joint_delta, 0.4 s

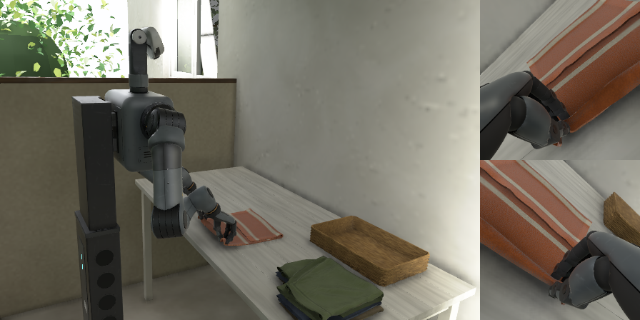R joints -14 37 -56 119 -26 -64 71, 343 -109 835, -1 0 -100, 100 -4 -1, 1, tips 17 38 124, 24 55 125, 6 56 125, -13 50 121. L joints 0 50 -65 120 -17 -60 77, 362 116 834, -1 0 -100, -99 11 1, 0, tips 17 -41 123, 24 -57 125, 6 -58 125, -13 -50 121. Torso joints 781. Base. Camera -355 -1333 1548, 51 82 -27, 85 -52 4

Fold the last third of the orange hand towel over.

R540490528539598425437499t505538480i498477489m500487494r500499500 L551502523538619441441500t505466480i498523489m500513494r500499500 B500500500
